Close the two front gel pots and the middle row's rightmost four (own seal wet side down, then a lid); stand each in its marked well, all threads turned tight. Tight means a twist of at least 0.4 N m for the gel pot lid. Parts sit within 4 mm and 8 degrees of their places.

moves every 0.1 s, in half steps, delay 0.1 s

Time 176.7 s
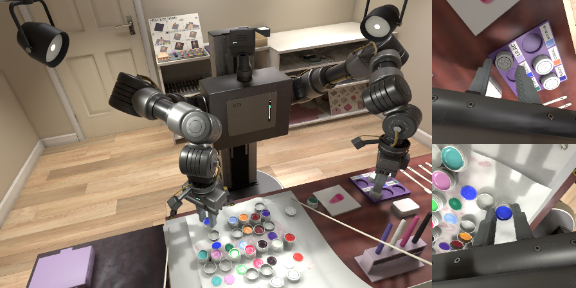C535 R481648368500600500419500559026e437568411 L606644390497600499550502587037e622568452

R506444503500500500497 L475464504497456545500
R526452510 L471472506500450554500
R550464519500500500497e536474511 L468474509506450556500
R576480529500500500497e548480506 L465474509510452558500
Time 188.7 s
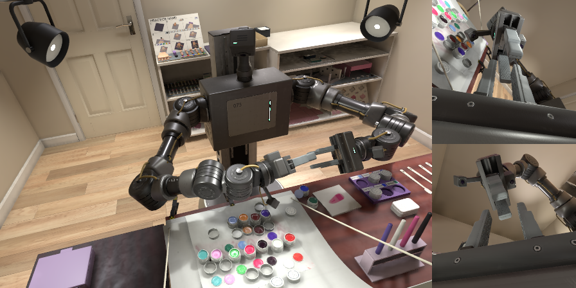C535 R555617393593498536475571566042e435641396 L554619392402505482484429569024e655635458

hold
R481500497
R460500491 L504500501500500497507
R439508477499500504500 L522506506502500483500
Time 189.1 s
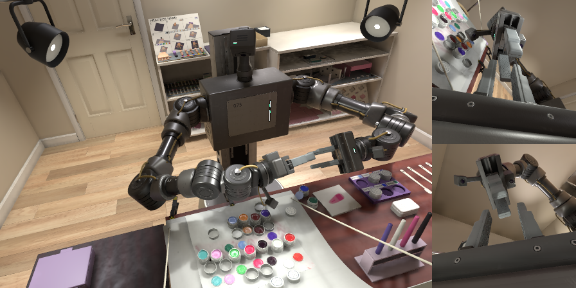C535 R553617393593498536475571566042e434641396 L555619392402505482484429569024e655635458

R431516469496500513500 L537512512505500467500
R423528463489502536500 L533526514509502446500
R416536459482504559494 L517540510512502430500
R410538456475504572500 L493542505512502422500
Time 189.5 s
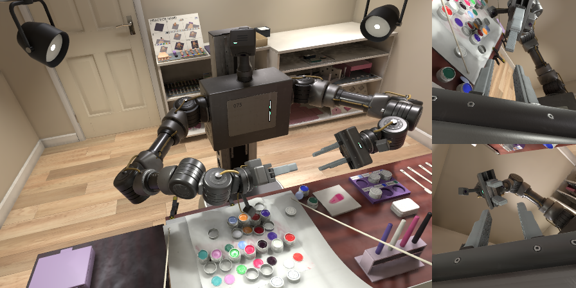C535 R539621386592516535465569563042e424635399 L560623394407532484466433566031e657623460

R406538455475504575500 L483542501512502422500
R403538455475504578500 L476540500512502419500e390352446
R400536455477504579500e535336521 L476538500512500419500e364356450
R400534455476504580500e551332530 L476534500512500419500e338352464
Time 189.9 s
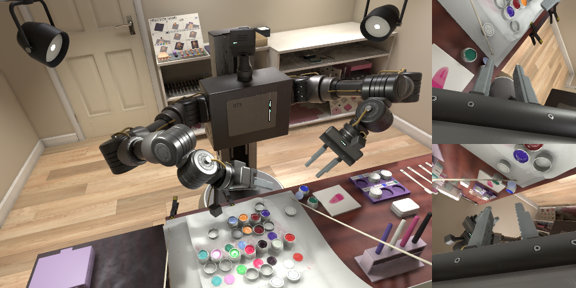C535 R520629377573564526434553554036e422607400 L557631394437577490436455562031e643596450

R397532453474506579500e567342539 L479534500513502420500e312358481
R396530451474506579500e584360541 L483534498513502420500e287374493
R394528450474504576500e595384541 L486534498509500427500e286414503
R406530455478504566500e588416534 L489536498505500453500e357464500
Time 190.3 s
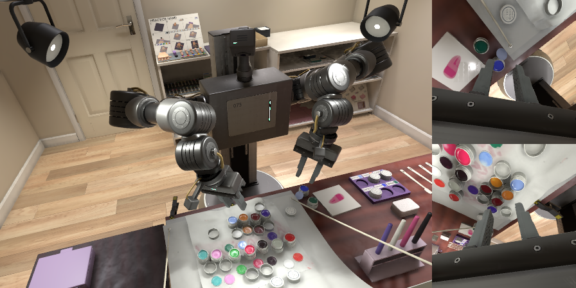C535 R499635368530595511416521551036e433576407 L553638394485599499421489560031e608569445

R422534464483502552500e566452519 L491538498502500480500e440502492
R452538475490502532500 L496528499
R477540487
R491530495
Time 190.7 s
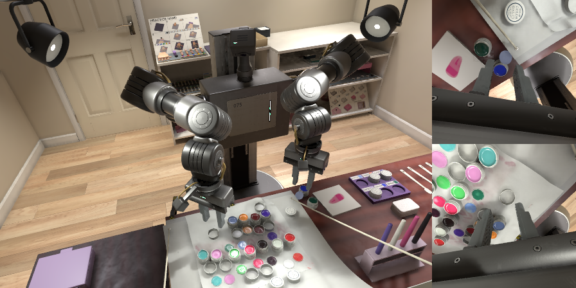C535 R485642361501600501414500551036e446565411 L552644393500600500420500559031e590565444

hold
hold
hold
hold
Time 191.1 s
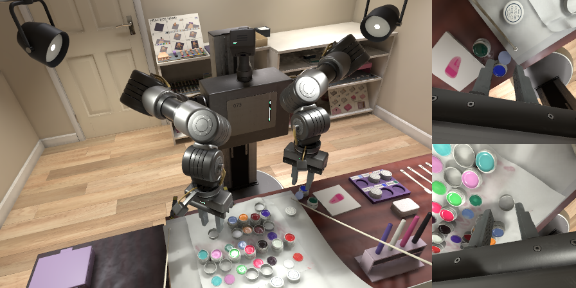C535 R484645361500600501414500551036e445567410 L552644393500600500420500560031e590565444

R524486506500500500495 L513476504499500504500
R552470514501500499500 L527454506497500516510
R578462525508508491500 L534448507492498539500
R588464531515516481500e530492503 L531456507489498560500
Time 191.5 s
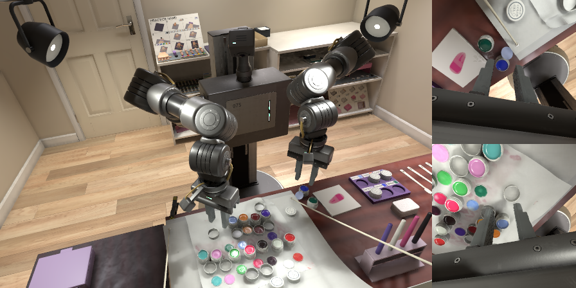C535 R491641363502600501414501551031e449566410 L555638394493600498420495560037e595563446

R589478535520520475500e513500498 L531462504488496573500
R590488541521520473500e497514492 L533464503488496576500
R589498548521520473500e482532478 L536466505487496577500
R589504551523520472500e473544473 L538468505487498577500
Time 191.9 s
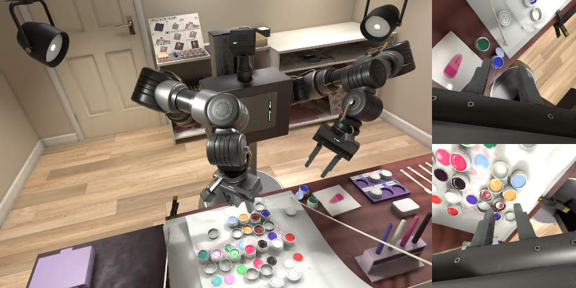C535 R509637370518597513423506563031e453566410 L561631395448585489428464560041e631574453

R589508551523520472500 L543468506487498577500
R586508551520520472500 L544470505485498576500e608634568
R586506551520520472500 L548468506487496577500
R585506550520520472500 L550468507487496574500
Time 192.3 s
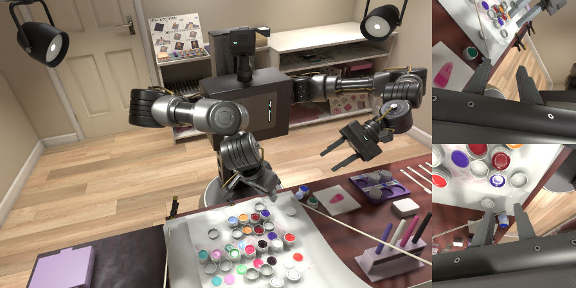C535 R527638381538590522434510574031e448575404 L570624396413546481453439564041e659600466

R584514547519518476500 L548472506488496570500
R577524543515514481500 L541476505490498559500
R564536537 L524486503493500537500
R549544526 L509494502
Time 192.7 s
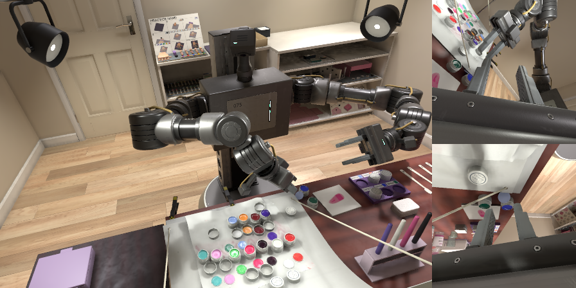C535 R543642390553580527444509582031e447588398 L579619397403504477481429568041e669623477

R535544518
R523536513 L500500500500500503500
R510522507
hold
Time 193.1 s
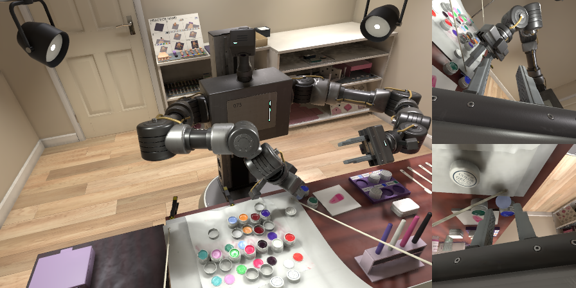C535 R549650393554580527444509582031e451595396 L579619398403500477484429569041e669627478

R500500500
hold
hold
R507510504
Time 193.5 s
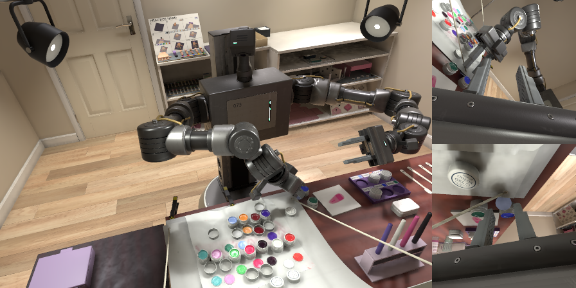C535 R550650393554580527444510582031e451595395 L579619398403500477484429569041e669627478

R515520508501500499500
R516524509
R513518506
R504510504
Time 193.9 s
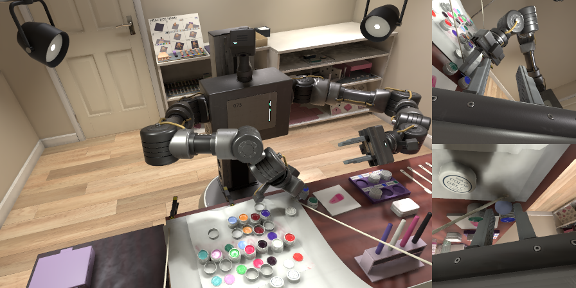C535 R552654395554579528444509582031e453598394 L579619398403500477484429569041e669627478

hold
hold
R500500500500500500493
hold
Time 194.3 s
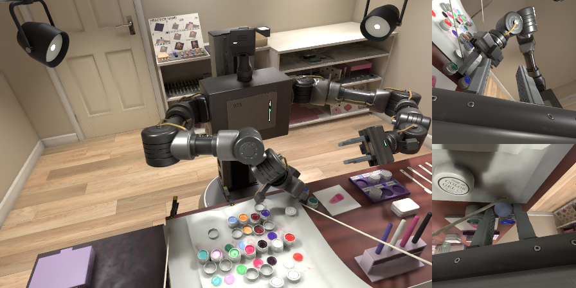C535 R553655395554579528444509582030e453599394 L579619398403500477484429569041e669627478

hold
hold
hold
hold
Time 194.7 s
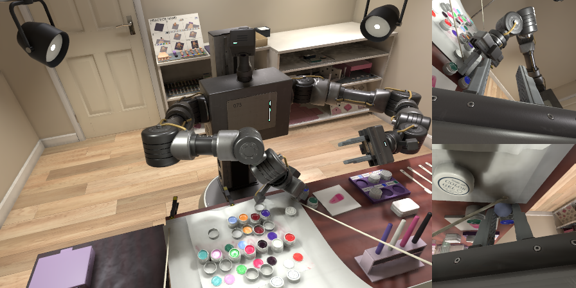C535 R553655395554579528444509582026e454599394 L579619398403500477484429569041e669627478

R499498499
R499494499
R499490499
R499484499
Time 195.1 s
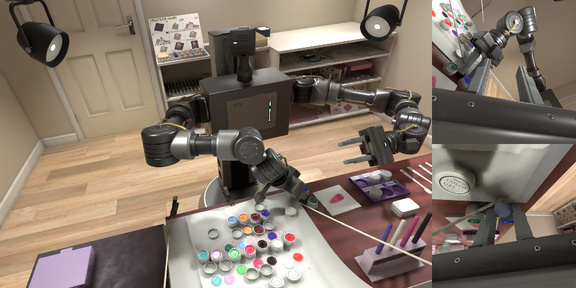C535 R553654395554579528444509582026e454598394 L579619398403500477484429569041e669627478

R499474499499500501500
R497464500496500504500
R499464501491500519500
R502470504483502533500
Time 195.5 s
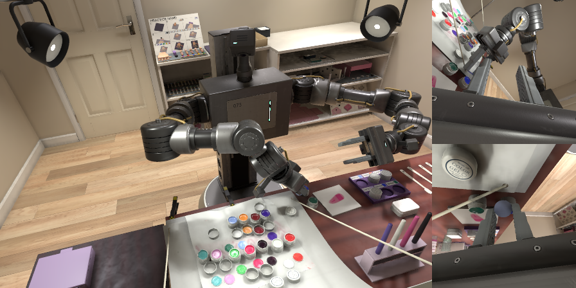C535 R552648395550583525444509582026e456592396 L579619397403500477484429569041e669627478

R510480509478500545500
R513486512477500546500
R515490513477500546500
R515492513478500545500e625426576
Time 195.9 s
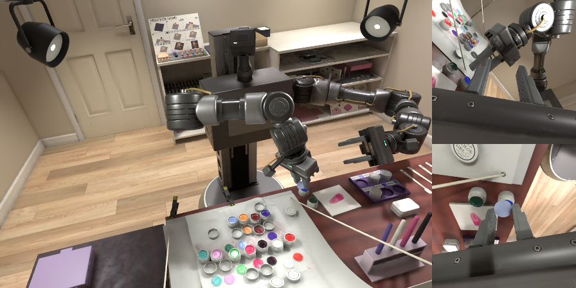C535 R554645396527595513442505581026e471579403 L579619398403500477484429569041e669627478

R516492515479500541500e620432585
R518490513483502533500e600450580
R510494509490502517500e560476549
R503498503496500507500
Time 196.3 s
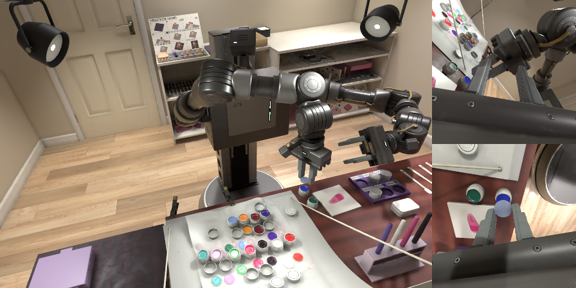C535 R557643399501600501442500582026e494566418 L579619398403500477484429569041e669627478

R497500497
hold
hold
R500524500497500503500
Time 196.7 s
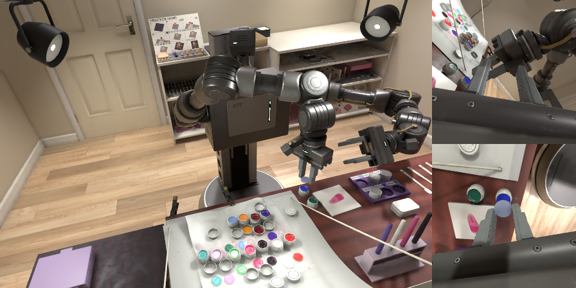C535 R557643399500600500442500581026e497565421 L579619398403500477484429569041e669627478

R500544500495500506500
R500548500
R500532500
R499518501
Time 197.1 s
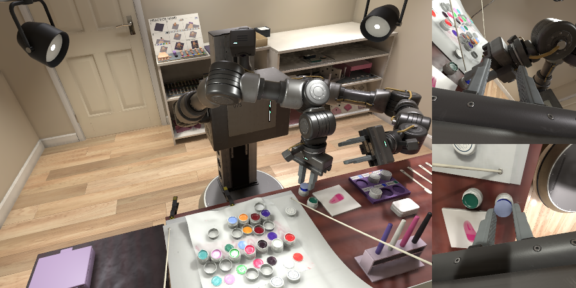C535 R557650399497600498442500581026e499568419 L579619398403500477484429569041e669627478

hold
hold
hold
R500498500499500501505
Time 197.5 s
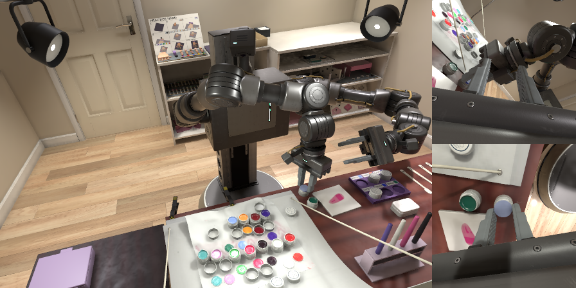C535 R557652399497600498442500581026e499570418 L579619398403500477484429569041e669627478

hold
hold
hold
hold
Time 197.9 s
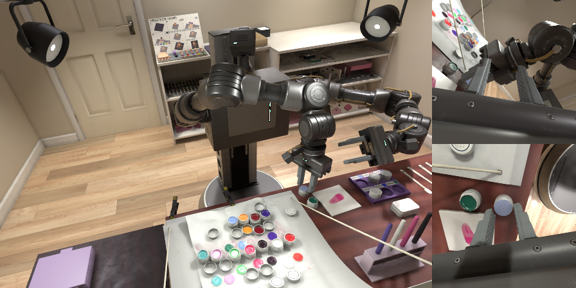C535 R557652399497600497442500581031e500570419 L579619398403500477484429569041e669627478

hold
R500486500
R500470500
R500448500
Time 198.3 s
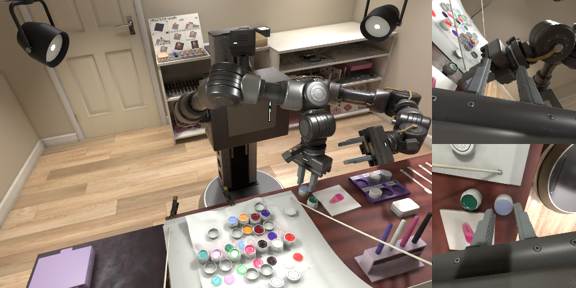C535 R557650399497600497442500581031e500569419 L579619397403500477484429569041e669627478

R496438499e495458533
R471454487e473458521
R441480473500498500500e447472495
R416498459500494497500e420484476
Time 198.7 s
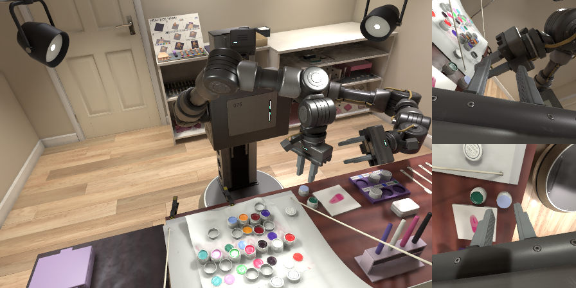C535 R554640398497600497442501581031e498562424 L580618398403500477484429569041e669627478

R407500454501486496505e406488469
R401498451503482494500e401490472
R401496451503480494500
R401496451501482496500
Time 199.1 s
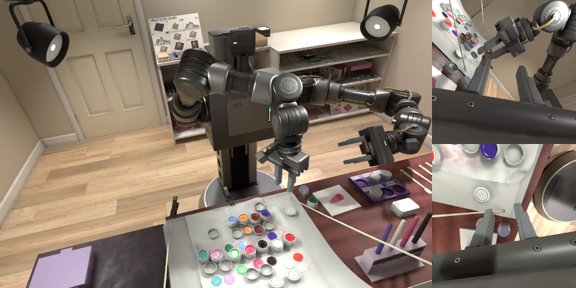C535 R535640388500600498434502575036e480559418 L579619398403500477484429569041e669627478

R400496452501482496500
R400496452501480496500
R400498452500480494500
R401498451500482494500
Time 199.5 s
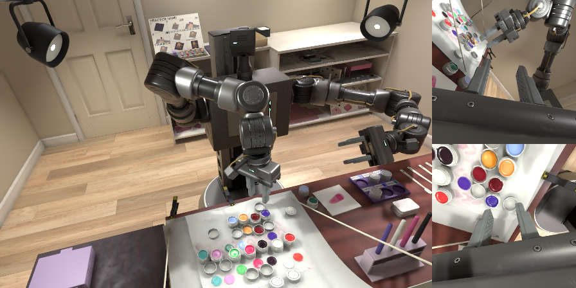C535 R515639378504600499425504565036e462559415 L579619398403500477484429569041e669627478

R401498451501482496500e427514494
R404496454501482496500
R410498456501482496500e442522493
R419506461501486496500
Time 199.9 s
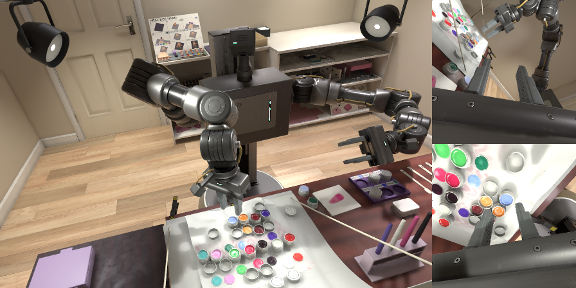C535 R495639368508600501417507555036e447561414 L579619398403500477484429569041e669627478

R435516468501492499500
R457528479
R480532490
R494524497
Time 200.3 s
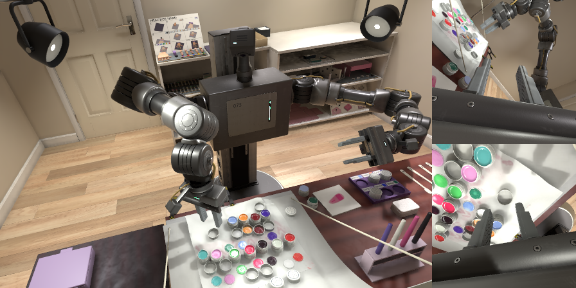C535 R484643363510600502414507551036e439565413 L579619398403500477484429569041e669627478

hold
hold
hold
R501518501497500500500
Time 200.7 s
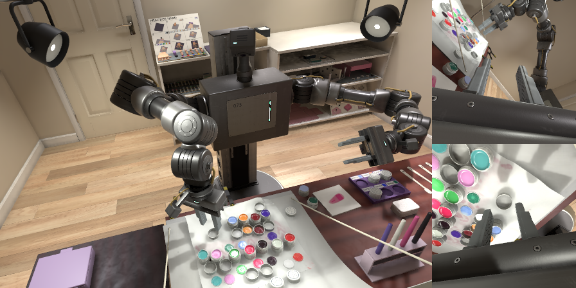C535 R483645362509600502414507551036e438567412 L579619398403500477484429569041e669627478

R503536500
R503542500e486534479
R504536498e491532481
R503528503
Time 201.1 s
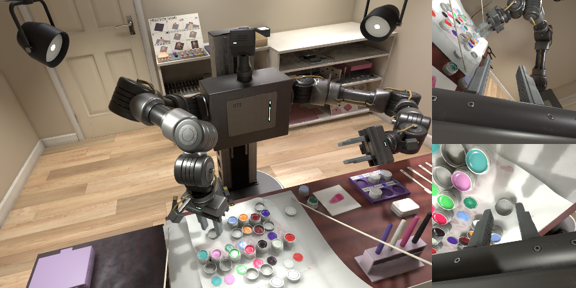C535 R484651362509600501414508551036e436571410 L579619398403500477484429569041e669627478

R503520503
R501510501
hold
hold
